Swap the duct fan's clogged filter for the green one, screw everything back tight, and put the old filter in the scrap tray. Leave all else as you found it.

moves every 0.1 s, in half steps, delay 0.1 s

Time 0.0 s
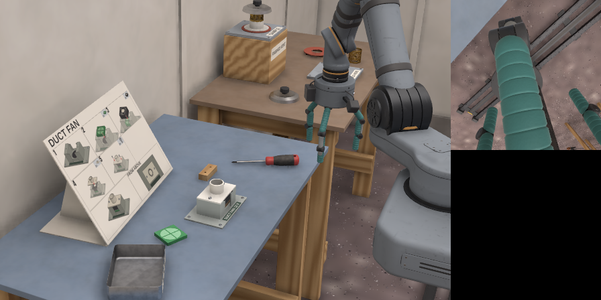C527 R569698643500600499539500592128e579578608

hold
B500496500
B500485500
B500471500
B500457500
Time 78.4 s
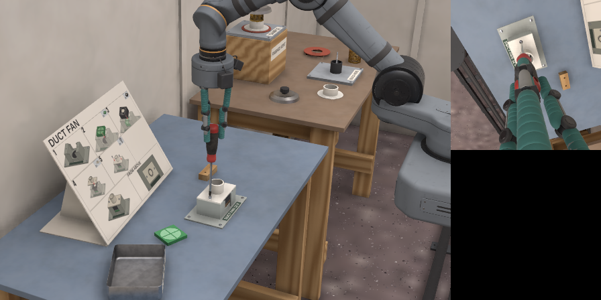C527 R495682632500600500400500509031e547585616

R501500497500616500500
R501500497500616500500
R498500497500616500500
R498500497499616503500
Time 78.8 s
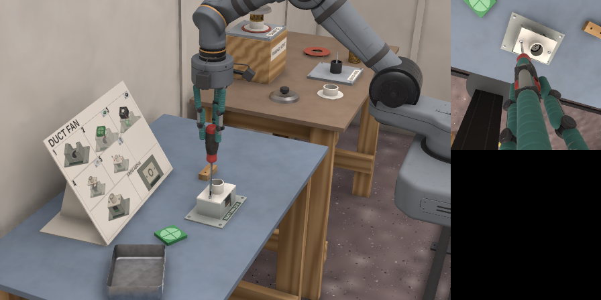C527 R495682631501600500442500582031e546584615

R496500498501614502500
R497498499500614500500
R496500498500616500500
R497500499500616500500
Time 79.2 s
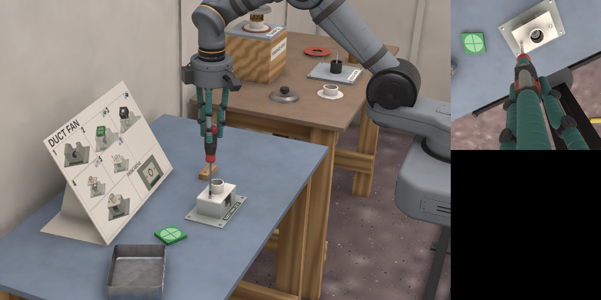C527 R494681631500600500525500597031e545584613

R498500501501616502500
R497498502501616502500
R497500502500616500500
R497500502500614500500
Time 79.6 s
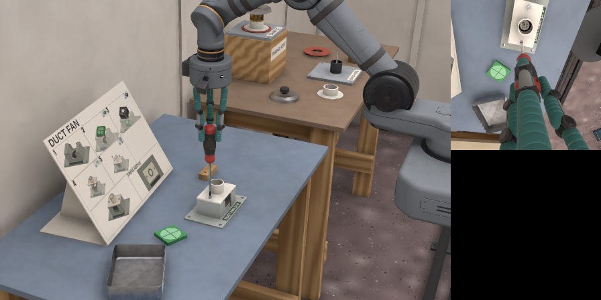C527 R493681631500600500590500544031e544584611

R499500503501614502500
R499498503501616502500
R500498504500616500500e498502501
R500500504500616500500
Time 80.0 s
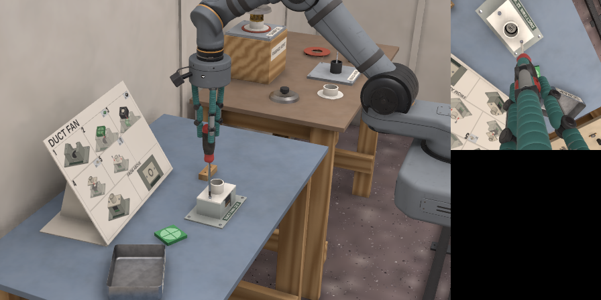C527 R493681631500600500592500460031e543584610

R500500504501616502500
R501500502501610502500
R502504499500568500500
R500510500500516500500
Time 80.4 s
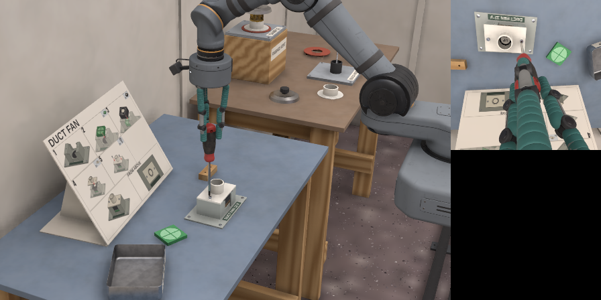C527 R493682632500600500535500406031e542584609

R498508501500456500500
R497504499500408500500
R499502498500386500500
R498502497500382500500
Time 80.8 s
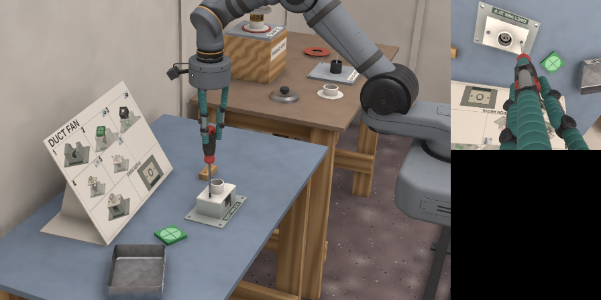C527 R493683632500600500569500428031e542585610

R501504497500380500500
R501504497500382500500
R501504497500382500500
R501504497500382500500
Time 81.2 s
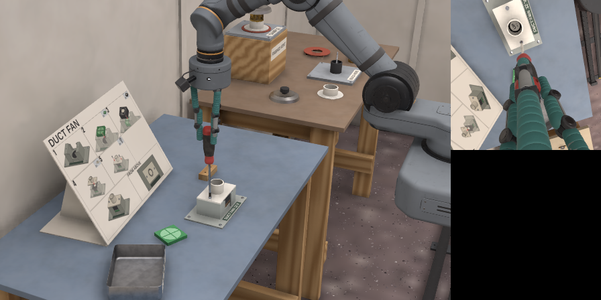C527 R493683631500600500598500519031e543584611

R502504499500382500500
R503504501500382500500
R503504501500384500500
R503504501502384499500
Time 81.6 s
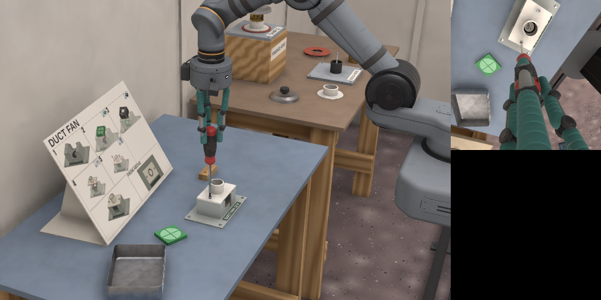C527 R494683630500600500558500581031e544584612

R503504501502382499500
R502504503500382500500
R502504503500384500500
R502504503502384499500
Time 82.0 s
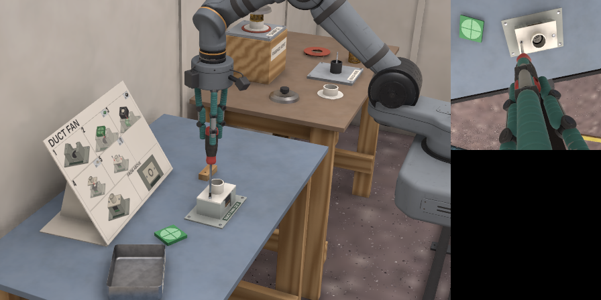C527 R495683631500600500475500597031e545584614

R499504503502382499500
R499504503502382499500
R500504504500382500500
R499504505500382500500
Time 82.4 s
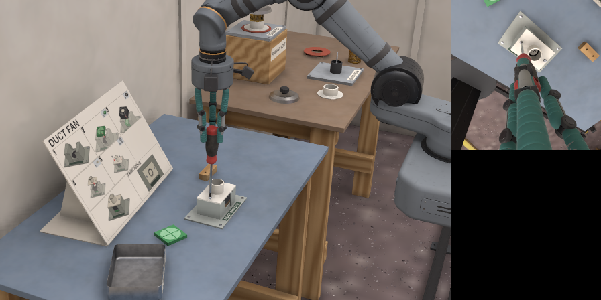C527 R495683631500600500410500543031e546585615

R498504504500382500500
R497504502503390501500
R498504501503430501500
R498504501500474500500
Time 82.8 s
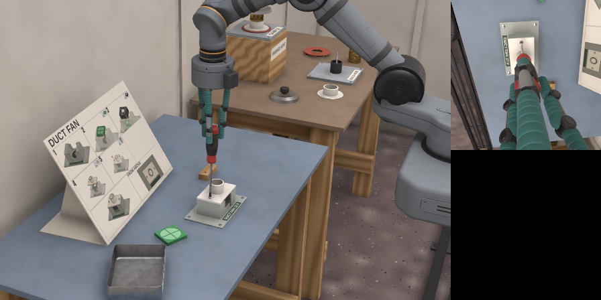C527 R495682632500600500408500462031e547586617

hold
R498504501500500500500
hold
R500498500501506502500
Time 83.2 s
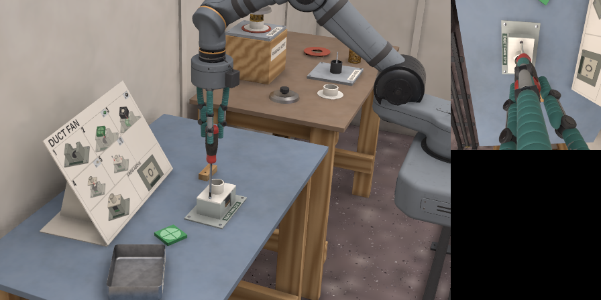C527 R494682632500600500409500460031e547586617

R500492500501518502500
R500492500500556500500
R501494497500594500500
R501498495500612500500
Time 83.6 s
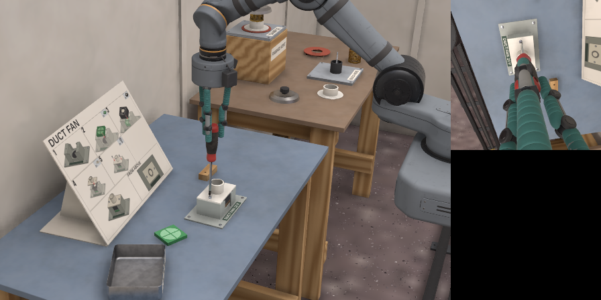C527 R495681632500600500401500488031e547585617

R500500496500616500500
R501500497498616501500
R501500497498616501500
R499500498500616500500
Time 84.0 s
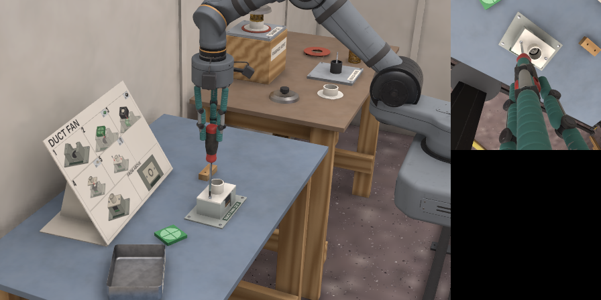C527 R495681631500600500434500575031e546584615

R498500497500616500500
R498500497500616500500
R498500497500614500500
R497498499500614500500
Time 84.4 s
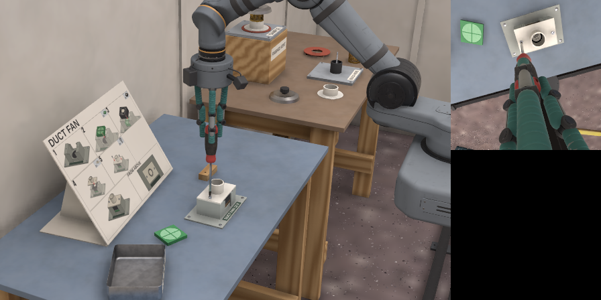C527 R494681630500600500504500600031e545584613

R496498500501616502500
R496500500501618502500
R498500501500616500500
R497500502500614500500
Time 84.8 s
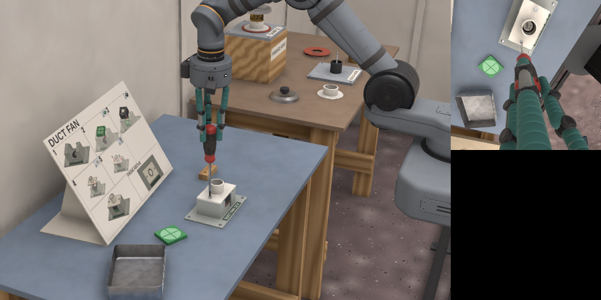C527 R493681630500600500579500562031e544583612

R497500502501614502500
R498500504501616502500
R499498503500616500500
R500498504500616500500
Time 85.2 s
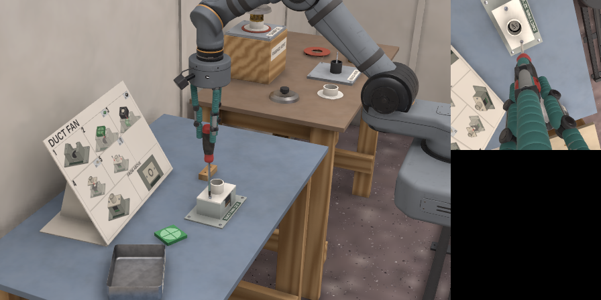C527 R493681631500600500598500481031e543584610

R500500504501616502500
R500500504501616502500e500500500
R501500502500608500500
R501504502500566500500
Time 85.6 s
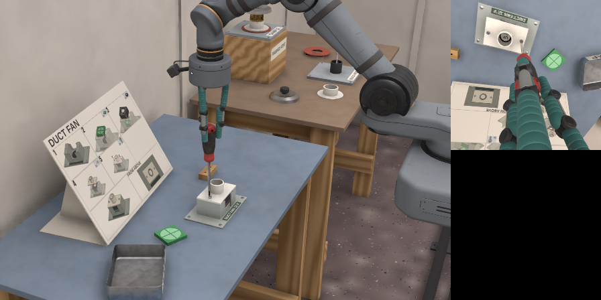C527 R493681632500600500549500413031e542584609

R500510500500516500500
R499508498500456500500
R499504498500408500500
R499502498500386500500
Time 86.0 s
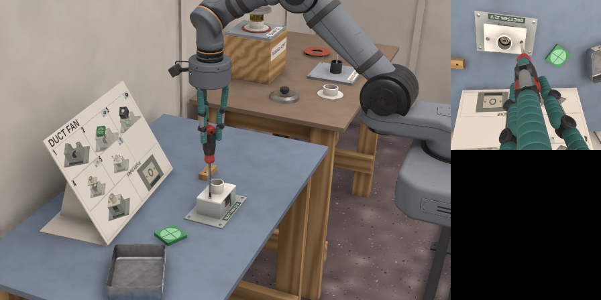C527 R493682632500600500562500421031e542585610

R501502497500382500500
R501502497500382500500
R501502497502382499500
R501504497502382499500
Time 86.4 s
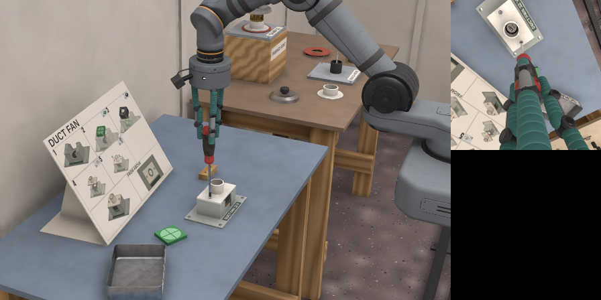C527 R493682631500600500599500486031e543584611

R502504499500384500500
R503504501500384500500
R503504501500382500500
R503504501502382499500
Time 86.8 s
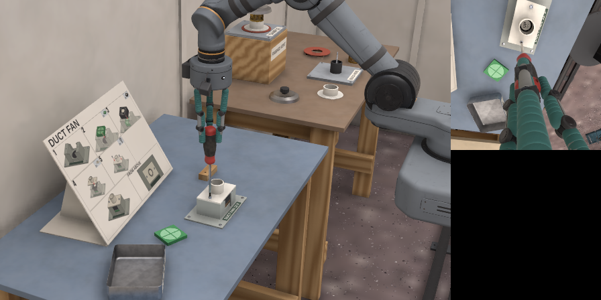C527 R494682630500600500575500567031e544584612

R503504501502382499500
R501504502502384499500
R502504503502384499500
R502504503502382499500
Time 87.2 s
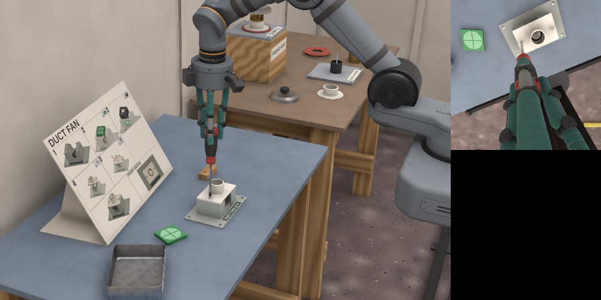C527 R494682630500600500496500600031e545584614

R500504504502382499500
R500504504502382499500
R500504504500382500500
R499504505500384500500
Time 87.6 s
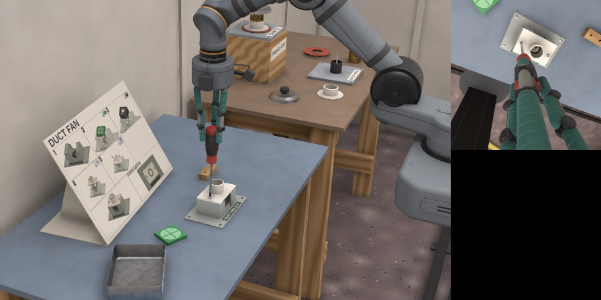C527 R495682631500600500421500561031e546585615

R498504504502384499500
R497504502503384501500
R497504502503392501500
R498504504500432500500
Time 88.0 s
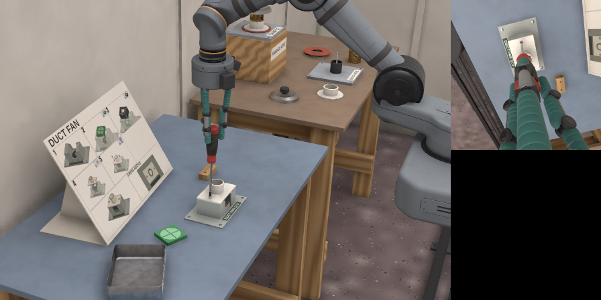C527 R495682632500600500402500479031e547586617

R498504504500474500500
R498504501
hold
hold
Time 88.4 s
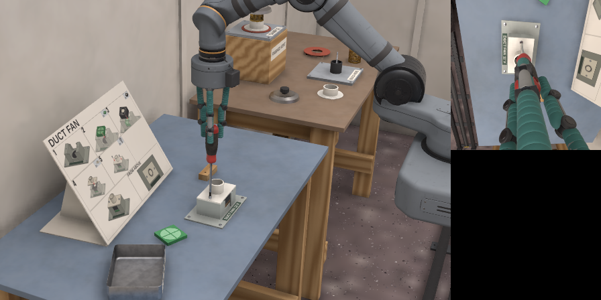C527 R494682632500600500409500459031e547586617

R498498501500508500500
R500492500500520500500
R502492499501556502500
R502496496501594502500
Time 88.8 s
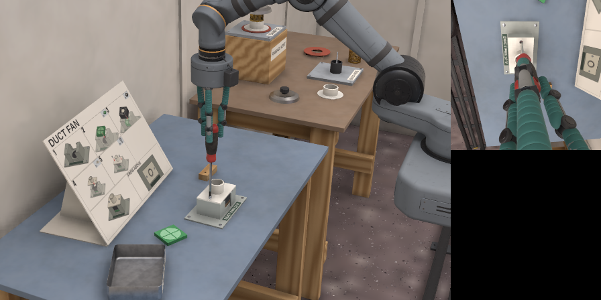C527 R494682632500600500405500470031e547586617

R502498496500614500500
R501500497499616498500
R500500496500614500500
R500500496500616500500
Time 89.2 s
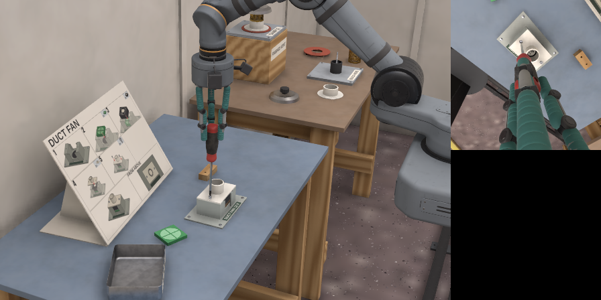C527 R495681631501600500413500550031e547584616

R498498497498616501500
R498500497498616501500
R497500499501616502500
R496500498500616500500
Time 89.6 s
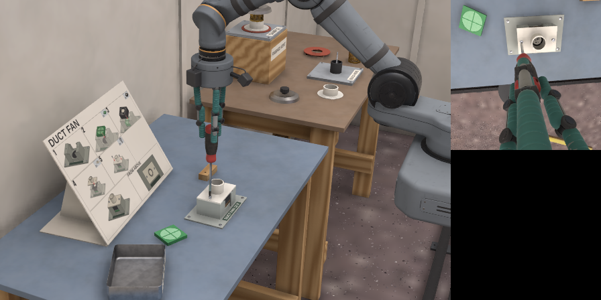C527 R494681631500600500482500598031e546584614

R498498497500616500500
R497500499500616500500
R497500502501616502500
R497500502501616502500
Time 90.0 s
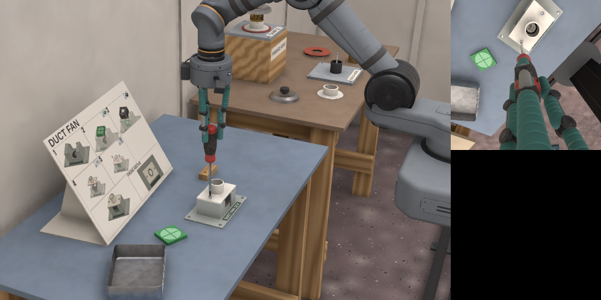C527 R494681630500600500563500578031e544583612

R497498502500616500500
R497498502500616500500
R497500502500616500500
R499500503501614502500
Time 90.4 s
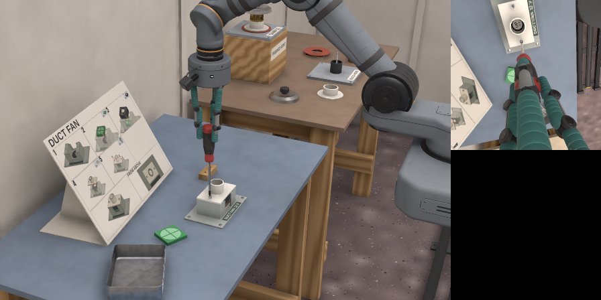C527 R493681631500600500600500502031e543584610

R500500504501616502500
R500498504500616500500
R501500502500616500500
R501500502500606500500
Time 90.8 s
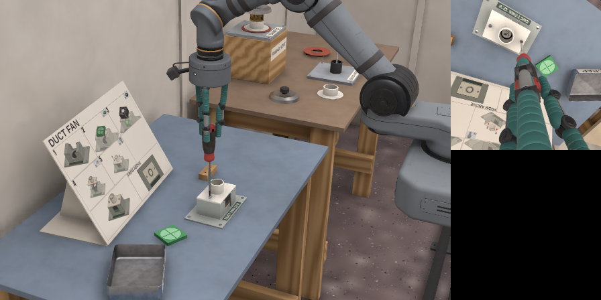C527 R493681632500600500566500425031e542584609

R501506502500568500500
R501510502502516499500
R500508500502456499500e502500511
R499502498500412500500e504498514
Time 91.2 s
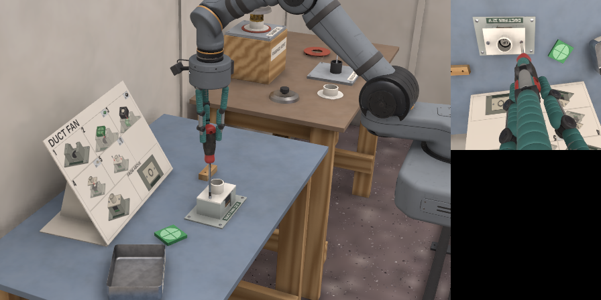C527 R493682632500600500537500407031e541585608

R500502500500392500500
R499504498500386500500
R500504496502384499500
R501504497502384499500
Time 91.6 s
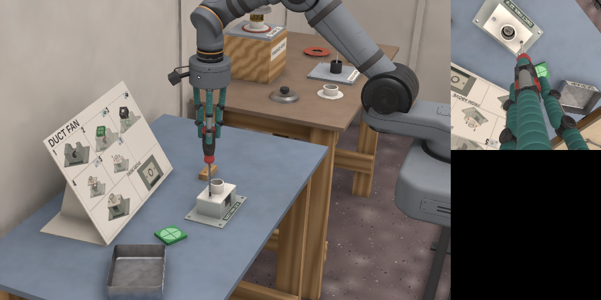C527 R493682631500600500596500471031e543584610

R502504499500386500500
R503504501499386498500
R502504499500386500500
R502504499502384499500
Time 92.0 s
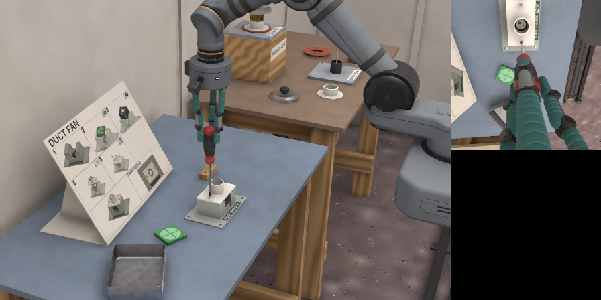C527 R493682630500600500590500543031e543584611

R502504499502386499500
R501504502502386499500
R502504503500386500500
R502504503500386500500
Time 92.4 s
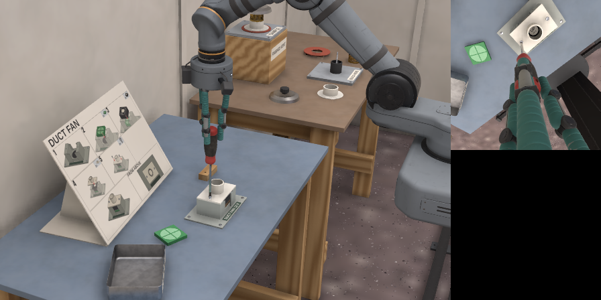C527 R494682630500600500517500599031e545584613

R502504503502386499500
R502504503502386499500
R500504504502386499500
R500504504500386500500
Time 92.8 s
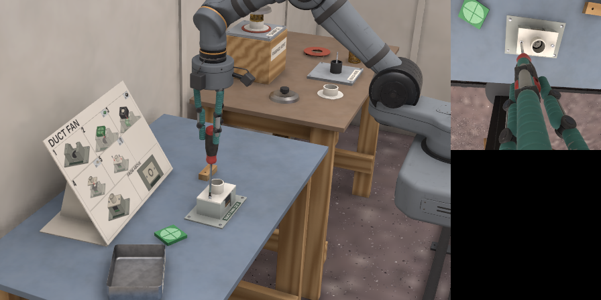C527 R495682631500600500446500584031e546584614

R499504505500386500500
R498504504502386499500
R498504504502386499500
R498504504502386499500
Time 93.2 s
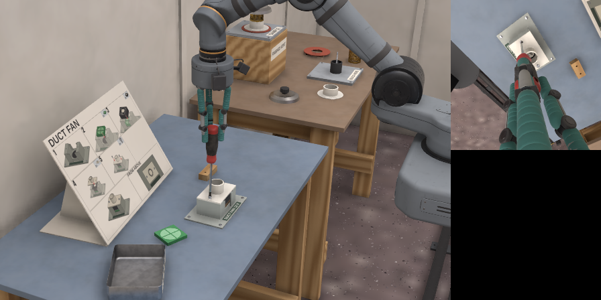C527 R495682632500600500401500515031e546585616

R498504504500386500500
R497504502500392500500
R498504501500432500500
hold
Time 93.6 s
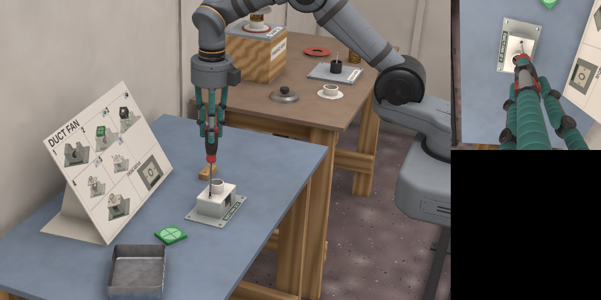C527 R494682632501600500419500441031e547587617

R500504500501496502500
hold
hold
hold
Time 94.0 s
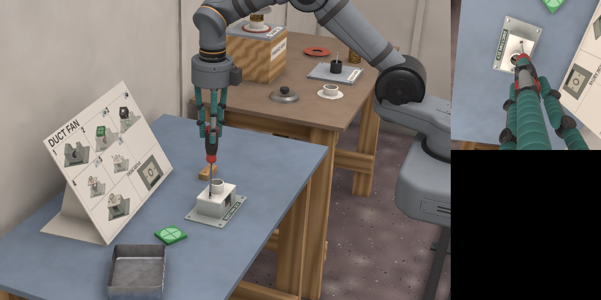C527 R494682632500600500422500438031e547586617

hold
R498504501e490494492
Re486490485
Re486488480
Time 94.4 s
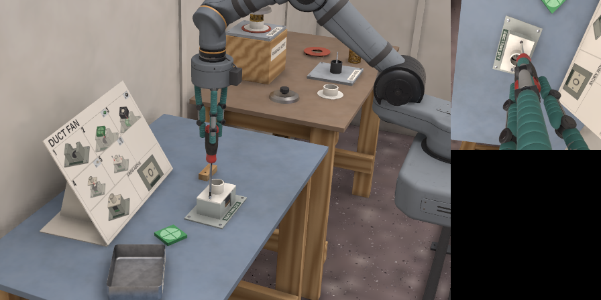C527 R494682632500600500422500438031e547586617

Re483488475
Re486492476
hold
Re489498481
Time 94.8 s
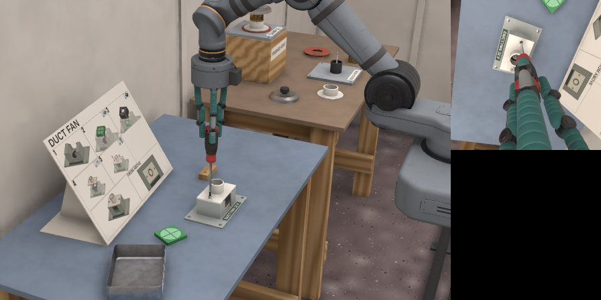C527 R494682632500600500422500438031e544584613

R499504503500500500500
Re490502483
R497502499
R500498500
